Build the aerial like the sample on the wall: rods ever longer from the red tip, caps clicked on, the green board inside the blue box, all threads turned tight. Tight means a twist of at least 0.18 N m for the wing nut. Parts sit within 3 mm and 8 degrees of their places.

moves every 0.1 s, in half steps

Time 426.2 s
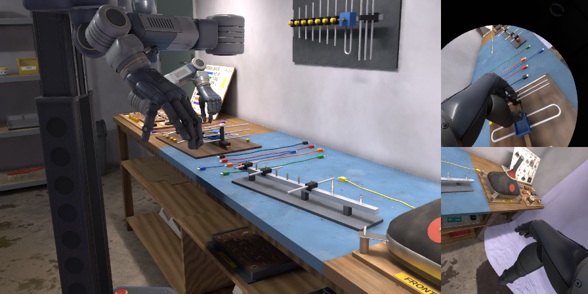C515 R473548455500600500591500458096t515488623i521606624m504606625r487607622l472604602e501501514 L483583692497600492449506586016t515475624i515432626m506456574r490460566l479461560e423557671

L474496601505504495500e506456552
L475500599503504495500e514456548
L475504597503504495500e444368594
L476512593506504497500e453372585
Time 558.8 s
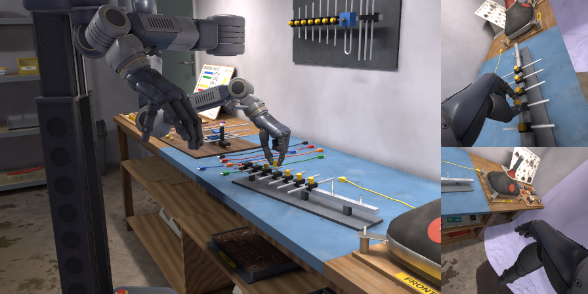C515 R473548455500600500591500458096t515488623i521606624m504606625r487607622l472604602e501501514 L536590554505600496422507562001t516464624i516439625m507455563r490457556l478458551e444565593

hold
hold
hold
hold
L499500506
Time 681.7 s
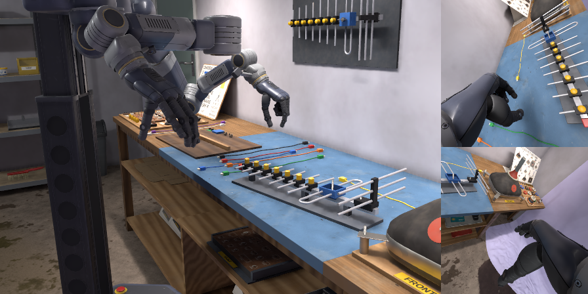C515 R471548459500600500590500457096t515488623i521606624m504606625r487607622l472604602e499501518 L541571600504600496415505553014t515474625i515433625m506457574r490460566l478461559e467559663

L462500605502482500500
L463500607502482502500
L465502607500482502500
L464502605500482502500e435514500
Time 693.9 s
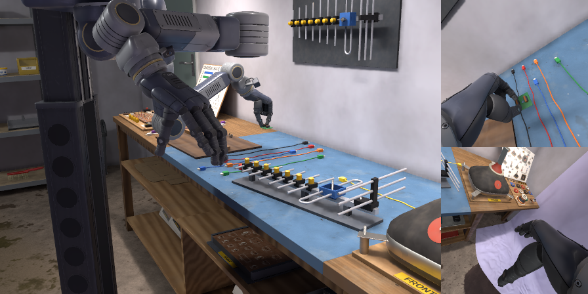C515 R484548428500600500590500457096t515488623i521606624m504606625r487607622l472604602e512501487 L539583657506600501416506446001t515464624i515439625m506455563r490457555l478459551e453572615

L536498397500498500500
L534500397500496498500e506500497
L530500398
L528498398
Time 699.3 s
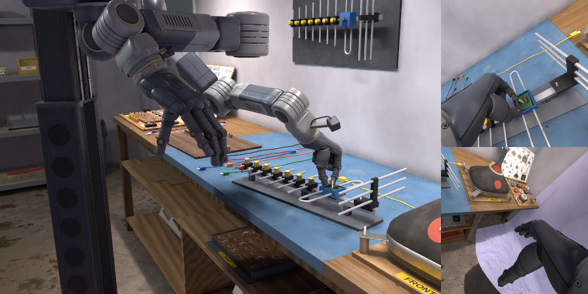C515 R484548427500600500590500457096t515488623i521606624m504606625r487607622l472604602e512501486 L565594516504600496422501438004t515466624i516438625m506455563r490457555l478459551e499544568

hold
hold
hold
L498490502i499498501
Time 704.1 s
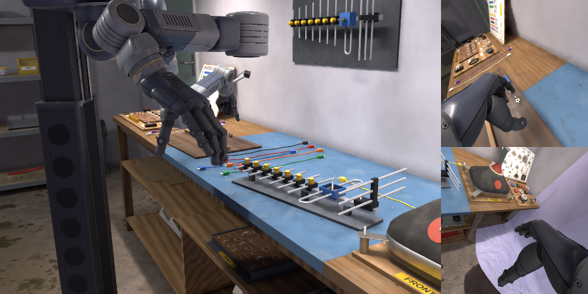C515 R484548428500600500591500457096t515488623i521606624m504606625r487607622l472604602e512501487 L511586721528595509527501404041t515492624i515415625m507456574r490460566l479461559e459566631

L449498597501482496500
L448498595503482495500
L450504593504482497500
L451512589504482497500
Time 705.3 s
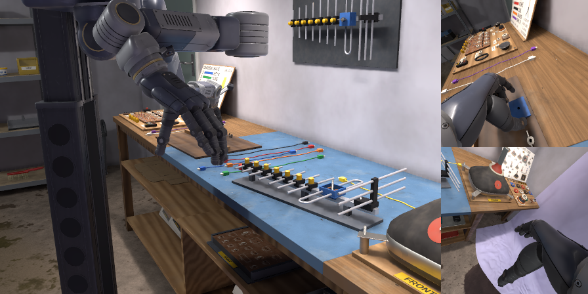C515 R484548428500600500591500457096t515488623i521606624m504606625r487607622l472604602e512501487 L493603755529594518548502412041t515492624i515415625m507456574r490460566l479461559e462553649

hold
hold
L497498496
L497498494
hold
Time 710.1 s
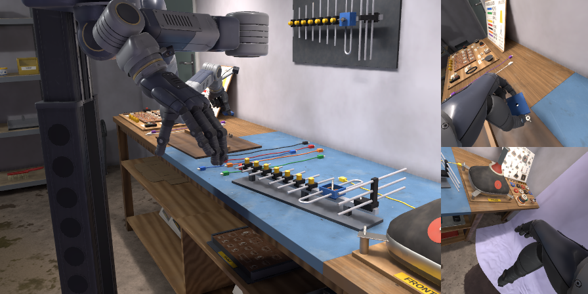C515 R484548428500600500590500457096t515488623i521606624m504606625r487607622l472604602e512501487 L506582729533594508515503401031t515486624i515426625m507454563r490458556l478458551e458563636

L548500405500538500500e487526456
L550500405498538500500e489522457
L549500403498538500500e489518459
L550500405500538498500e490516461
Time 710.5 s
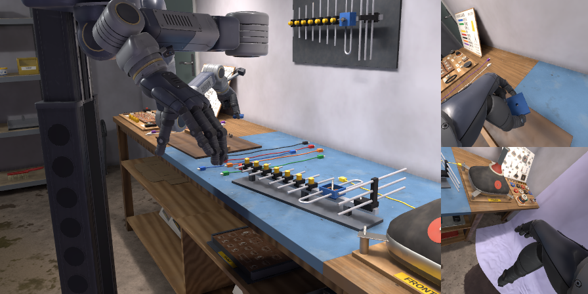C515 R484548428500600500590500457096t515488623i521606624m504606625r487607622l472604602e512501487 L517582708534594498487503401031t515486624i515426625m507454563r490458556l478458551e455568626

L548500405500538498500e490514465
L548498405498538500500
L548498407498536500500
L548500405500536500500
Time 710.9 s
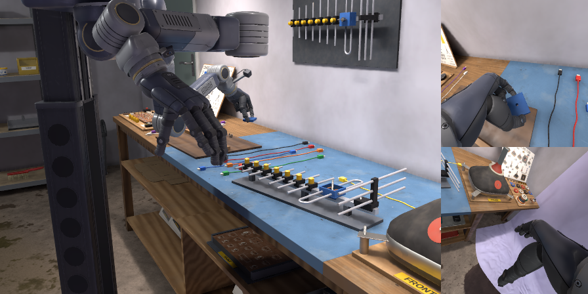C515 R484548428500600500590500457096t515488623i521606624m504606625r487607622l472604602e512501487 L528583687532594489460503408031t515486624i515426625m507454563r490458556l478458551e453571619

L546500406500538500500
L546498406500538498500
L543498404500536498500
L539500403498536500500
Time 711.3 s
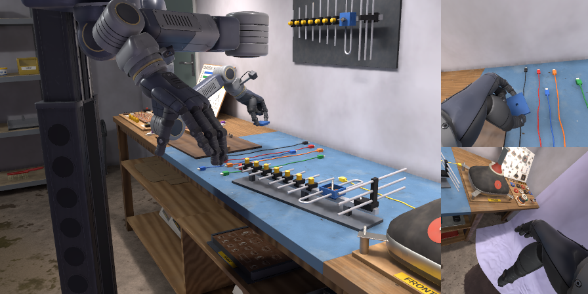C515 R484548428500600500590500457096t515488623i521606624m504606625r487607622l472604602e512501487 L538583666528594481436503423031t515486624i515426625m507454563r490458556l478458551e452572614

L539500403498538500500
L537498403500538498500
L535500401500536500500
L532500400500536500500
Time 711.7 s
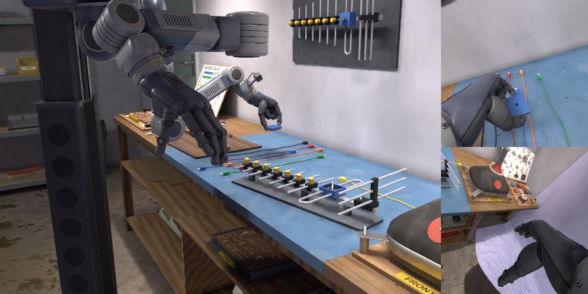C515 R484548428500600500590500457096t515488623i521606624m504606625r487607622l472604602e512501487 L546583644521594474418503444031t515486624i515426625m507454563r490458556l478458551e452573612

L531498400500536498500e501498506
L528498398500536498500
L526498399500536500500
L524498397498536500500
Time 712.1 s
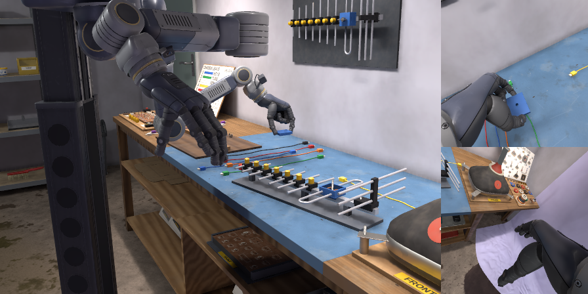C515 R484548428500600500590500457096t515488623i521606624m504606625r487607622l472604602e512501487 L552583621513594469405503468031t515486624i515426625m507454563r490458556l478458551e453572613

L522500397498536500500
L520500396500536500500
L518498396500536498500
L515498394500536498500
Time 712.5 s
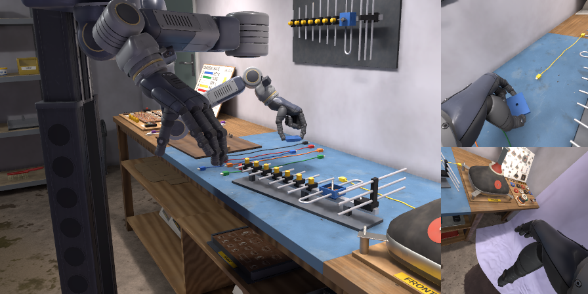C515 R484548428500600500590500457096t515488623i521606624m504606625r487607622l472604602e512501487 L557583598505594467400503495031t515486624i515426625m507454563r490458556l478458551e458572615

L515498394500534498500
L513500395498534500500
L514498397498534500500e550482518
L513498395500536498500e555478517
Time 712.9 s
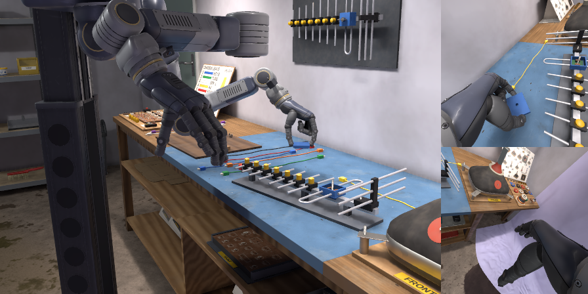C515 R484548428500600500590500457096t515488623i521606624m504606625r487607622l472604602e512501486 L560583575495594467402503521031t515486624i515426625m507454563r490458556l478458551e467569618

L513498395500536498500
L513498395498534500500
L513498395498534500500
L513498395500534498500
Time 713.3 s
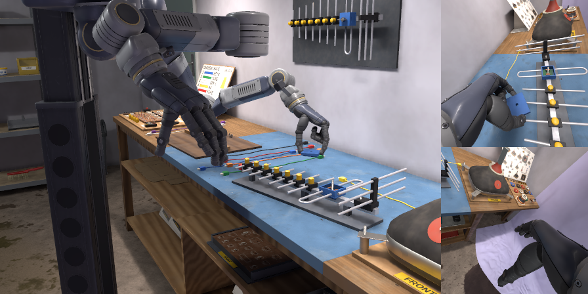C515 R484548428500600500590500457096t515488623i521606624m504606625r487607622l472604602e512501486 L563583552486594469412502547031t515486624i515426625m507454563r490458556l478458551e482563618

L513498395500534498500
L513498393498534498500
L515498392498534498500
L513498395498534498500
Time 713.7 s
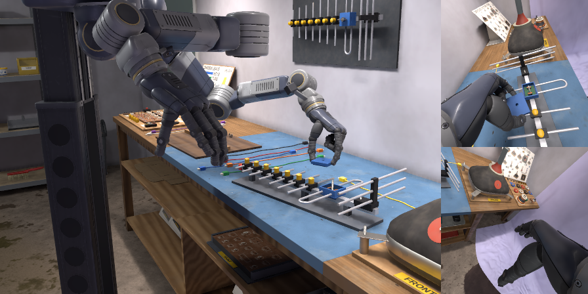C515 R484548428500600500590500457096t515488623i521606624m504606625r487607622l472604602e512501486 L566583528479594474427503568031t515486624i515426625m507454563r490458556l478458551e497554609

L512498401498534498500
L510508423498526498500
L506518450500514498500
L503514479500506498500
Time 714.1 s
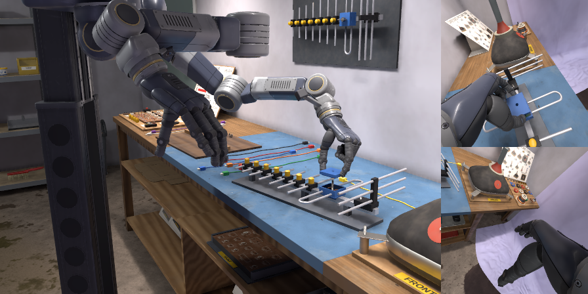C515 R484548427500600500590500457096t515488623i521606624m504606625r487607622l472604602e512501486 L568586513475594478440503580031t515486624i515426625m507454563r490458556l478458551e506545596

hold
hold
hold
hold
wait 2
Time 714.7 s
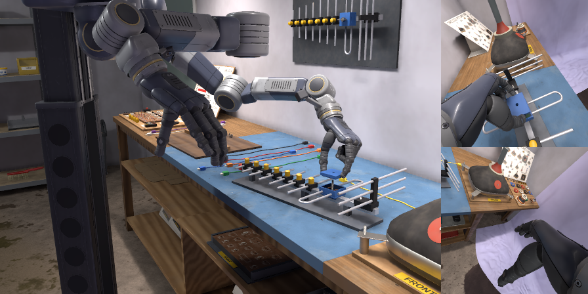C515 R484548427500600500590500457096t515488623i521606624m504606625r487607622l472604602e512501486 L568586513475594477440504580031t515486624i515426625m507454563r490458556l478458551e506545596

L497500505
hold
hold
hold
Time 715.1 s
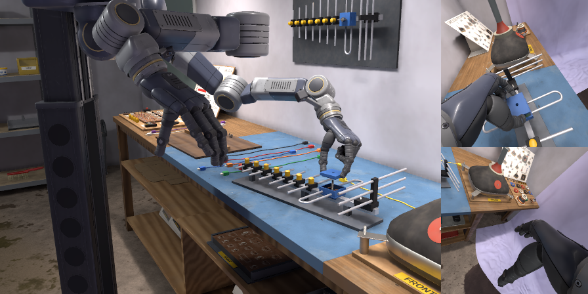C515 R484548428500600500590500457096t515488623i521606624m504606625r487607622l472604602e512501486 L568586514475594477440504580031t515486624i515426625m507454563r490458556l478458551e506545596

L498504500500500502500
L498510498
L498510498
L498508500
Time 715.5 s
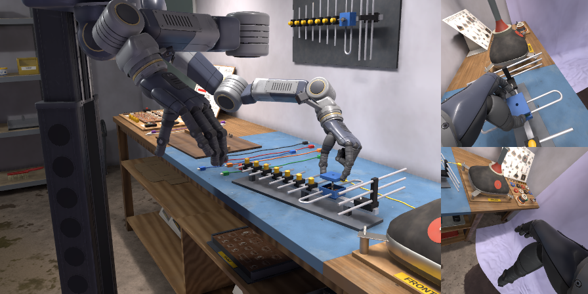C515 R484548427500600500590500457096t515488623i521606624m504606625r487607622l472604602e512501486 L568588513474594477440503580031t515486624i515426625m507454563r490458556l478458551e506545595

L496506503
L496506503
L498512502
L498516502
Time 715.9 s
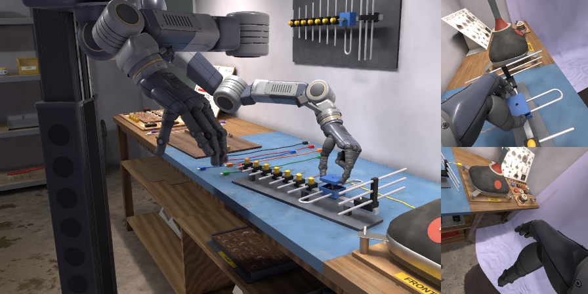C515 R484548428500600500590500457096t515488623i521606624m504606625r487607622l472604602e512501486 L568590513475594477440503580031t515486624i515426625m507454563r490458556l478458551e506546595

L498518502e504496499
L498516500
L498508502
hold
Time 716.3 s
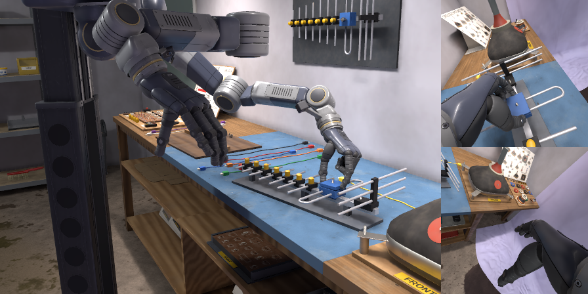C515 R484548428500600500590500457096t515488623i521606624m504606625r487607622l472604602e512501486 L568593513475594477440503580031t515486624i515427625m507454563r490458556l478458551e506546595

hold
L498498502
L496496503
hold
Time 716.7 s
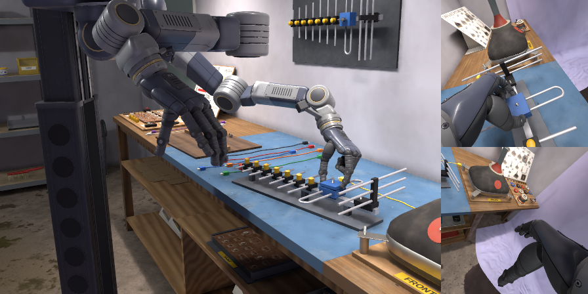C515 R484548427500600500590500457096t515488623i521606624m504606625r487607622l472604602e512501486 L568593513475594477440503580031t515486624i515426625m507454563r490458556l478458551e506546595

hold
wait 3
L498496500
hold
hold
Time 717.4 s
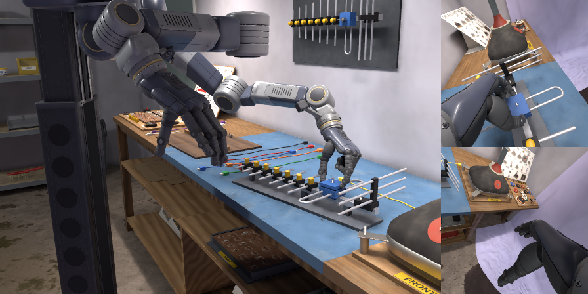C515 R484548427500600500590500457096t515488623i521606624m504606625r487607622l472604602e512501486 L568593513475594477440503580031t515486624i515426625m507454563r490458556l478458551e506546595

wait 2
L497500505
L497502505
L498504502
hold
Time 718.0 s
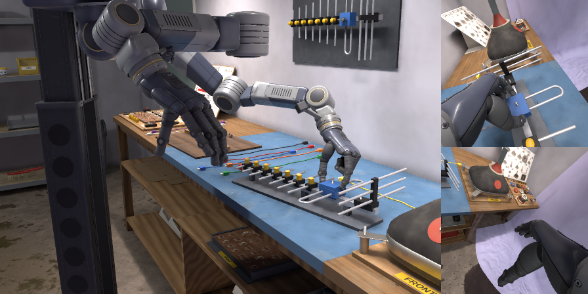C515 R484548427500600500590500457096t515488623i521606624m504606625r487607622l472604602e512501486 L568594513474594477440503580031t515486624i515426625m507454563r490458556l478458551e506546595

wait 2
Lt500491499i501509498r500499500
Lt500497500i500503500
Lt500501500i500499500r500501500
Lt500502500i500498500r500501500
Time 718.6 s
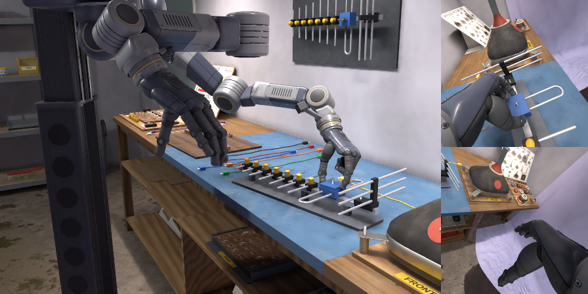C515 R484548427500600500590500457096t515488623i521606624m504606625r487607622l472604602e512501486 L568593513475594477440503580033t515488624i515425626m507454563r490458556l478458550e506546595

Lt500503500i500497500
Lt500504500i500496500
Lt500505500i500492500m500501505r500500503l501502502
Lt500501500m500502507r500501504l500502505
Lm500502507r500501507l500501504
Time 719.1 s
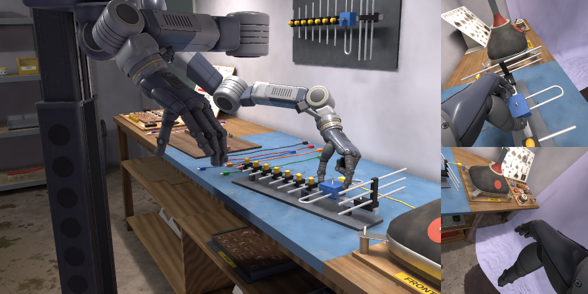C515 R484548427500600500590500457096t515488623i521606624m504606625r487607622l472604602e512501486 L568593513475594477440503580041t515492624i515417626m507456567r490459559l479460553e506546595

Lm500500506l500501506
L496496503m500500505r500501504
L496482503r500500502l501500504
L498468502r500500502
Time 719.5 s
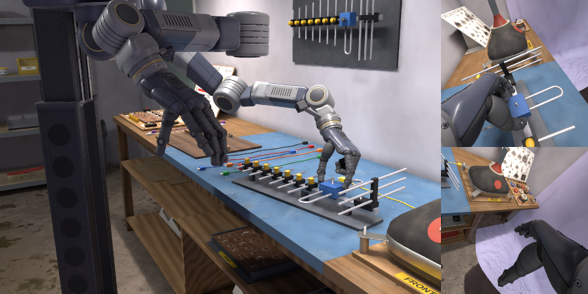C515 R484548427500600500590500457096t515488623i521606624m504606625r487607622l472604602e512501486 L567592513474594477440503580040t515491624i515416625m507456574r490460564l478461559e506546595

L498474502
L498490502
hold
hold
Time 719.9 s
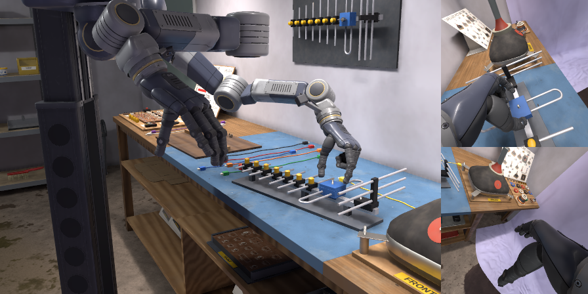C515 R484548427500600500590500457096t515488623i521606624m504606625r487607622l472604602e512501486 L568589513475594477440503580040t515491624i515416625m507456574r490460566l479460560e506545596

L491488522500494500500t500495500i500504500
L483480547500490500500t500488500i500512500
L476484577500486498500t500488500
L471490596502482498500t500490500i500512500
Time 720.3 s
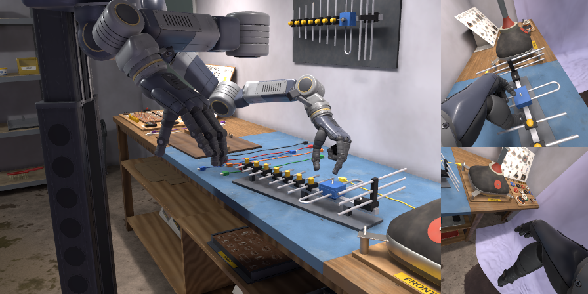C515 R484548427500600500591501457096t515488623i521606624m504606625r487607622l472604602e512501486 L564586525478594475433504574023t515480624i515427626m507456574r490459566l479460560e501551604

L468496606502480498500t500491500i501513500
L469498608502480500500t500491500i501511500
L469500608502480500500t500491500e429538548
L467500607502480500500t500498500i500505499e427534538
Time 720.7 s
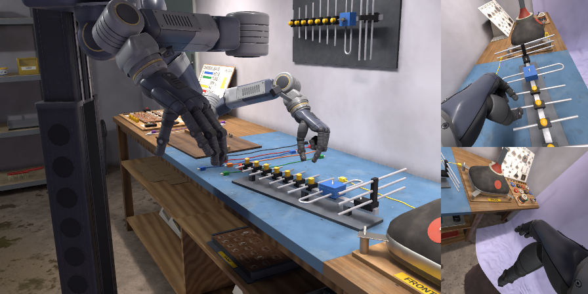C515 R484548428500600500590500457096t515488623i521606624m504606625r487607622l472604602e512501486 L558586548484595473422504562007t515470624i516439626m507456574r490459566l479460560e486561617

L467500607502480500500t500494498i501509497m500500498r500500498l500500498e425532524
L469500608502480500500t500501500i500501500m499500500r500500501l500501500e425530512
L469502608502480500500t500496499i500502499r499500500e430526503
L469502608504480499500t501494499i501504499m500500498r500500498l500500498e433522497
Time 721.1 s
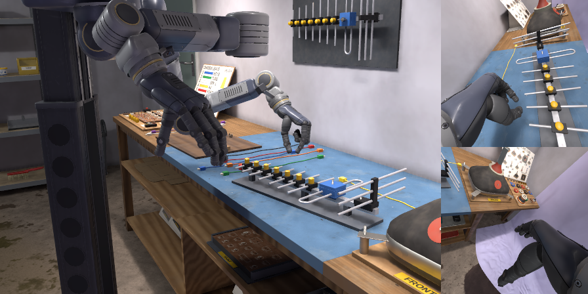C515 R484548428500600500590500457096t515488623i521606624m504606625r487607622l472604602e512501486 L551586572489595471413505549002t515468624i516443624m506456574r490460565l479461559e468568620

L468500606504480499500t500501500i500498500m500500501r500500501l500499500
L467500607502480500500t500499500i500501500m501500500r501500500
L467500609502480500500t500502501i499494502m500500502r500500502l500500502
L469500608504480499500t500501501
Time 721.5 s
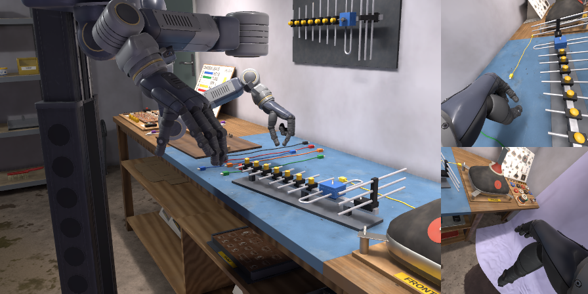C515 R484548428500600500590500457096t515488623i521606624m504606625r487607622l472604602e512501486 L545585595495596472406505535002t515466624i516442625m507456574r490460566l478461559e456572615

L469502608504480499500
L468502606502480500500
L468500606502480500500
L468498606504480499500
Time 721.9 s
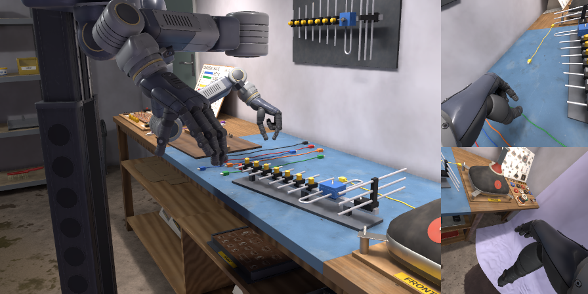C515 R484548428500600500590500457096t515488623i521606624m504606625r487607622l472604602e512501487 L538586618500596473402506519004t515468624i516440625m506456574r490460566l478461560e451573612

L468500606504480501500
L468500606502480502500e495496519
L468500606502480500500e496496525
L468498606504478499500e498496525
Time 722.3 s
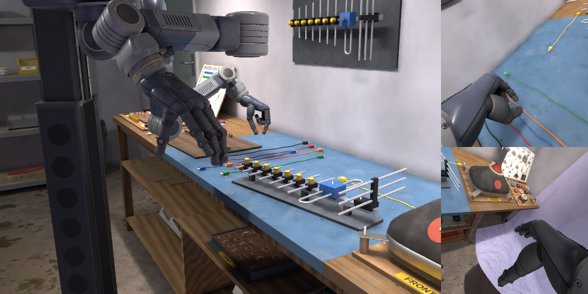C515 R484548428500600500590500457096t515488623i521606624m504606625r487607622l472604602e512501487 L532586641504597475400506504004t515468624i516440625m506456574r490460566l478461560e450572615

L468500604504478499500e500494528
L468500604502480500500
L468498604502480500500
L468498606504478499500
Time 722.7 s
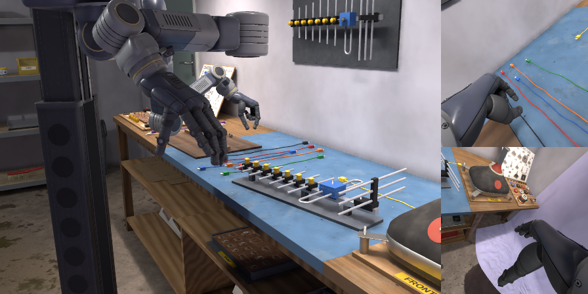C515 R484548428500600500590500457096t515488623i521606624m504606625r487607622l472604602e512501487 L525586664509597477401506488004t515468624i516440625m506456574r490460566l478461560e450570622

L468498604504478499500
L468498604504478499500
L468498604504480501500
L468500604504480501500e496476549
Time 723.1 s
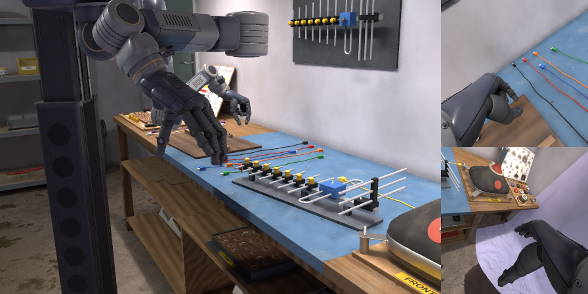C515 R484548428500600500590500457096t515488623i521606624m504606625r487607622l472604602e512501487 L519586688512598481404506473004t515468624i516440625m506456574r490460566l478461560e450567631

L468498604504478499500
L468498604504478499500
L470498602504478499500
L468498602504478499500
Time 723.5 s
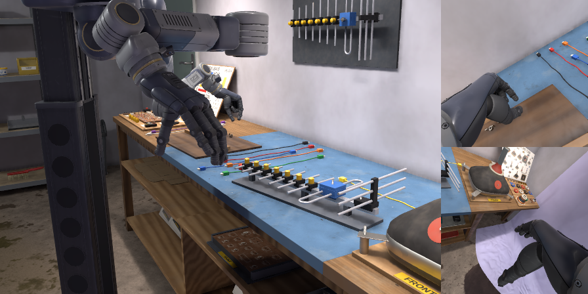C515 R484548428500600500590500457096t515488623i521606624m504606625r487607622l472604602e512501487 L512586711515598485410507458004t515468624i516440625m506456574r490460566l478461560e450561642

L468502602504480501500
L471510598502480502500
L478532576502484502500
L484554553504488499500
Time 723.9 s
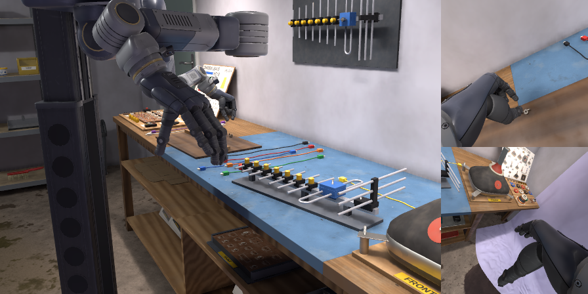C515 R484548428500600500591500457096t515488623i521606624m504606625r487607622l472604602e512501487 L507591730516598488416507447004t515468624i516440625m506456574r490460566l478461560e452552652

L490560528
L495554509502496500500
L498532500
hold
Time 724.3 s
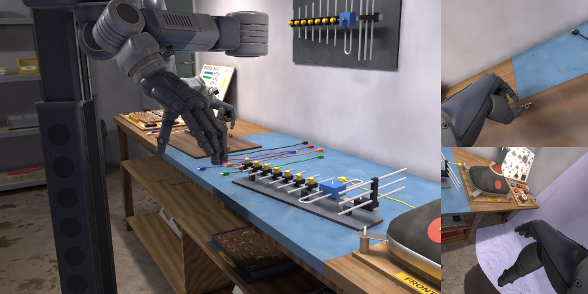C515 R484548428500600500590500457096t515488623i521606624m504606625r487607622l472604602e512501487 L506601733516598489417507444004t515468624i516440625m506456574r490460566l478461560e453551653

hold
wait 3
L499500496
hold
L500498498
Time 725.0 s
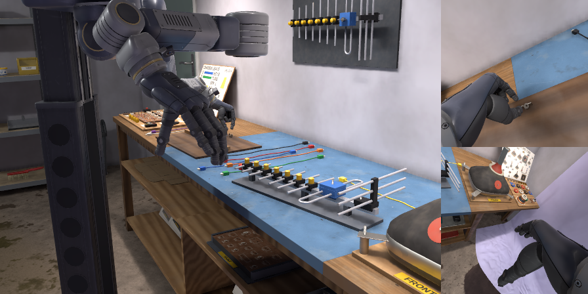C515 R484548428500600500590500457096t515488623i521606624m504606625r487607622l472604602e512501487 L506601733516598489417507444004t515468624i516440625m506456575r490460566l478461560e453551653

hold
hold
L497510496
L497522496
L497528496500498500500
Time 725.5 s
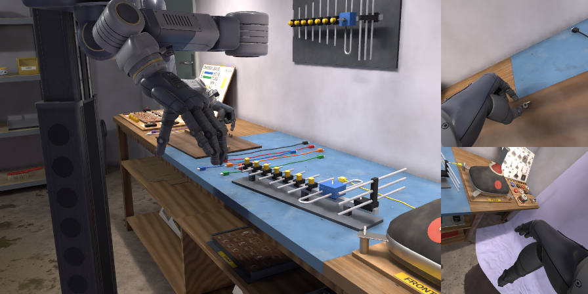C515 R484548428500600500590500457096t515488623i521606624m504606625r487607622l472604602e512501487 L506603732516598489417507444004t515468624i516440625m506456574r490460566l478461560e453552652

L498526498
L498516498
hold
hold
Lt500496500i500504500
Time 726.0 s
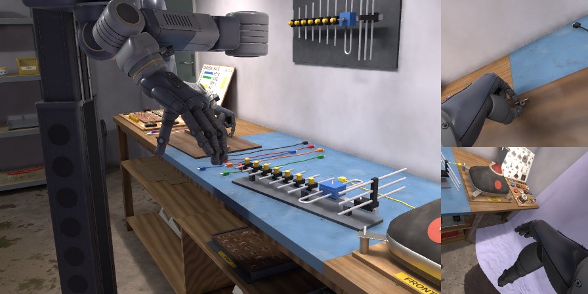C515 R484548428500600500590500457096t515488623i521606624m504606625r487607622l472604602e512501487 L506607732516598489418507444004t515468624i516440625m506456575r490460566l478461560e454552652

Lt500495500i500505500
Lt500495500i501505500
Lt500495500i501506500
Lt500496500i501505500
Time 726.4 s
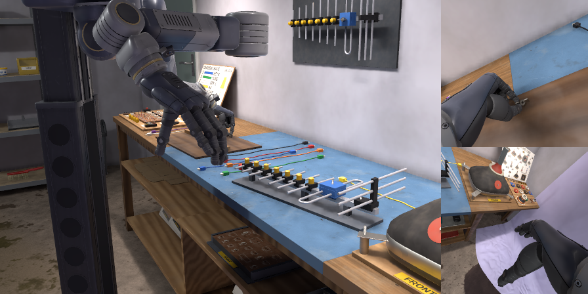C515 R484548428500600500590500457096t515488623i521606624m504606625r487607622l472604602e512501487 L506607732516598489418507444000t515462624i516445626m506456574r490460566l478461560e453552652

Lt499496500
Lt500497499i500505498
Lt501493497i501509497m500500498r500500498l501500498
Lt501489495i502513495m500500497r500500497
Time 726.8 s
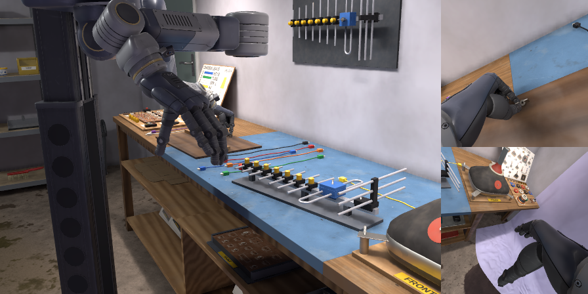C515 R484548428500600500590500457096t515488623i521606624m504606625r487607622l472604602e512501487 L506607732516598489418507444000t515461625i516447626m506456574r490460566l478461559e453552652

Lt501488496m500500497l501500497
L500496498m500500497r500500497
L500484498m500500497r500500497l501500497
L498470498t502488496m500500497r500500497
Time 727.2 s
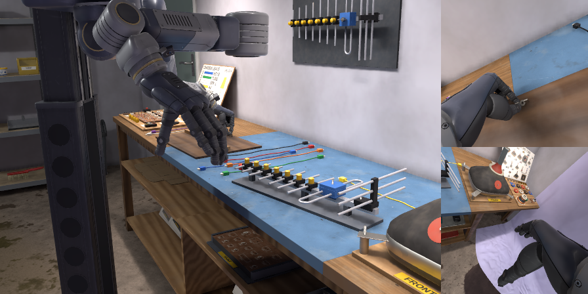C515 R484548428500600500590500457096t515488623i521606624m504606625r487607622l472604602e512501487 L506606732516598489418507444000t515461624i517448626m506456570r490460562l479461556e453552652

L498464498m500500497r500500497l500500498e488498502
L498466498m500500497r500500497l500500498e490498504
L498478500
Lm500500497r500499498l500499498
